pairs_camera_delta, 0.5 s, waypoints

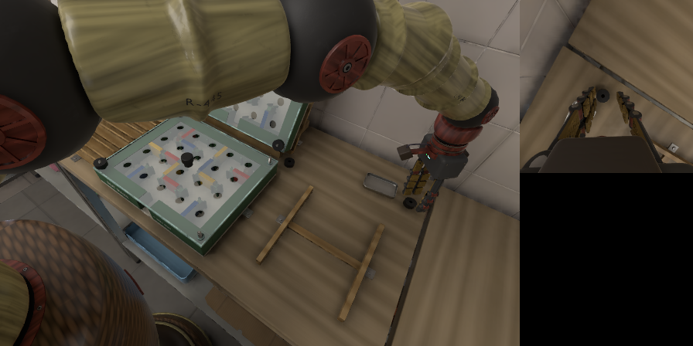R 408 62 690, 10 67 74, 1 74 -67, 44. Base. Camera 1453, 5 -65 -76

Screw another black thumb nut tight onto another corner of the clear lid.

position x=-3 y=+3 z=+19 | base forward=+0 left=+0 turn_left=+0.0
